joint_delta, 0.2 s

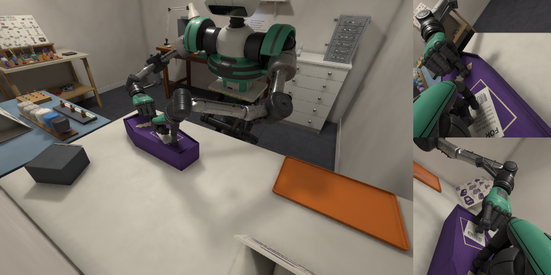R joints 38 56 -39 105 118 -42 -64, 503 -103 856, 18 52 -83, 28 79 55, 0, tips 8 50 121, 18 45 124, 6 44 69, -10 41 61, -22 40 55. L joints 67 22 -50 76 88 -85 -70, 543 24 849, 9 -7 -99, 33 94 -4, 30, tips 16 -15 107, 16 -77 107, 6 -44 75, -10 -40 66, -22 -39 60. Torso joints 197. Base. Camera 917 462 1272, -66 -47 -59, -59 80 3

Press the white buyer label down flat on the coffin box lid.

R501495496494498498498501t508501501i501494498m500500500r500500500l501500501 L491494509486518502483497t500497499i500500500m500500499r500500500l500500500 B500500500
